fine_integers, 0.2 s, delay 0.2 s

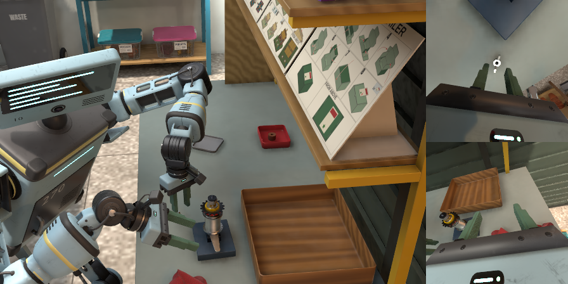R 635 -119 229, 70 51 -50, 59 -81 -1, 70. L 438 142 57, 1 0 -100, -38 -92 0, 35. Base. Camera 1126 -899 1062, -41 74 -53, 88 47 -1
63466,-11899,22859,-23591,-7559,-13592,7020,43815,14230,5709,30803,-6088,204,3513,0,0,0

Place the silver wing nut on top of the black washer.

63466,-11899,22860,-23591,-7559,-13592,7020,43901,14174,5354,30803,-6090,205,3513,1,-2,0
